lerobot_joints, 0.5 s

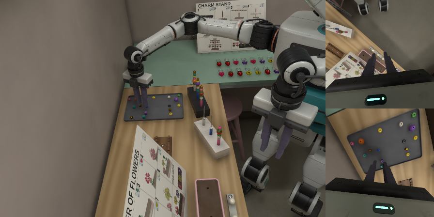R joints 103 80 -112 69 -84 82 -24, 410 -619 72, 0 1 -100, -22 98 1, 25. L joints 112 4 -88 57 107 -105 55, 520 20 298, 0 0 -100, 0 100 0, 30. Torso joints 335. Base. Camera 1020 138 864, -53 -54 -66, -66 75 -9
{"right_j1.pos": 103.2, "right_j2.pos": 79.9, "right_j3.pos": -112.1, "right_j4.pos": 69.4, "right_j5.pos": -84.1, "right_j6.pos": 82.5, "right_j7.pos": -23.8, "right_grip.pos": 19, "left_j1.pos": 112.0, "left_j2.pos": 4.4, "left_j3.pos": -88.4, "left_j4.pos": 56.9, "left_j5.pos": 106.9, "left_j6.pos": -104.5, "left_j7.pos": 55.0, "left_grip.pos": 24, "t1.pos": 334.9, "forward.pos": 0.0, "left.pos": 0.0, "turn_left.pos": 0.0}

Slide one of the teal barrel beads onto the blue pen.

{"right_j1.pos": 94.6, "right_j2.pos": 72.0, "right_j3.pos": -111.8, "right_j4.pos": 44.6, "right_j5.pos": -76.3, "right_j6.pos": 78.9, "right_j7.pos": -38.7, "right_grip.pos": 19, "left_j1.pos": 112.0, "left_j2.pos": 4.4, "left_j3.pos": -88.4, "left_j4.pos": 56.8, "left_j5.pos": 106.9, "left_j6.pos": -104.6, "left_j7.pos": 55.0, "left_grip.pos": 24, "t1.pos": 334.9, "forward.pos": 0.3, "left.pos": 0.0, "turn_left.pos": 0.0}
